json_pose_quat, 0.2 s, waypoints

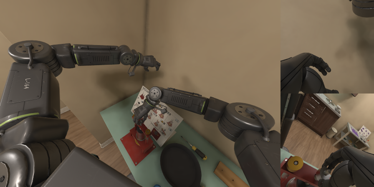R 381 144 304, 0 -1 -100, -76 65 -1, 21, tips 12 22 104, 20 56 105, 5 55 105, -9 36 47, -18 35 43. L 622 179 507, 62 -2 -79, -33 90 -28, 41, tips 12 -13 105, 20 -66 106, 5 -66 105, -8 -34 55, -18 -33 50. Base. Camera 130 37 801, 65 29 -70, 41 -91 0
{"right": {"position": [0.381, 0.144, 0.304], "rotation": [0.001, 0.415, -0.910, 0.008], "gripper": 0.021, "thumb": [0.012, 0.022, 0.104], "index": [0.020, 0.056, 0.105], "middle": [0.005, 0.055, 0.105], "ring": [-0.009, 0.036, 0.047], "little": [-0.018, 0.035, 0.043]}, "left": {"position": [0.622, 0.179, 0.507], "rotation": [0.316, -0.204, 0.923, -0.080], "gripper": 0.041, "thumb": [0.012, -0.013, 0.105], "index": [0.020, -0.066, 0.106], "middle": [0.005, -0.066, 0.105], "ring": [-0.008, -0.034, 0.055], "little": [-0.018, -0.033, 0.050]}, "base": [0.000, 0.000, 0.000]}

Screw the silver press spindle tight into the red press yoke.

{"right": {"position": [0.381, 0.144, 0.300], "rotation": [0.003, 0.317, -0.948, 0.003], "gripper": 0.006, "thumb": [0.013, 0.039, 0.099], "index": [0.018, 0.044, 0.101], "middle": [0.006, 0.050, 0.104], "ring": [-0.009, 0.036, 0.046], "little": [-0.018, 0.034, 0.043]}, "left": {"position": [0.622, 0.178, 0.507], "rotation": [0.316, -0.203, 0.923, -0.079], "middle": [0.005, -0.067, 0.105], "ring": [-0.008, -0.034, 0.056]}}
